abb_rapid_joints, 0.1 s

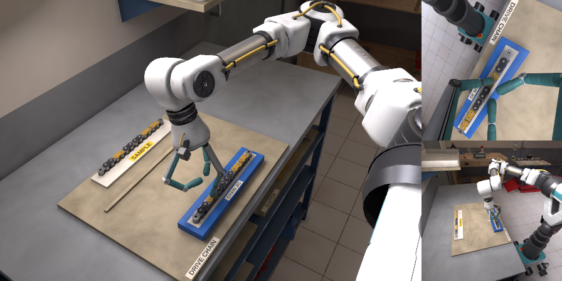R joints 103 47 -92 125 113 -94 79, 415 -139 62, -29 0 -96, 96 -1 -29, 8, tips 0 -1 198, 13 8 146, -13 8 146. Torso joints 273. Base. Camera 104 314 694, 43 -63 -65, -84 -54 -3
MoveAbsJ [103.4,47.4,-92.0,125.4,112.9,-93.6,78.8], vmax, fine, tool0;
g_MoveTo 8.2;
Set_thumb [0.0,-0.6,198.0];
Set_index [13.4,7.6,146.0];
Set_middle [-13.3,7.8,146.3];
Set_torso [272.9];
Set_base [0.0,0.0,0.0];

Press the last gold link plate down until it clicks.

MoveAbsJ [104.0,47.2,-91.5,125.7,113.7,-94.0,79.6], vmax, fine, tool0;
g_MoveTo 9.0;
Set_thumb [0.0,2.4,200.0];
Set_index [13.3,7.4,146.1];
Set_middle [-13.4,7.9,146.2];
Set_torso [271.7];
Set_base [-0.3,0.0,0.0];
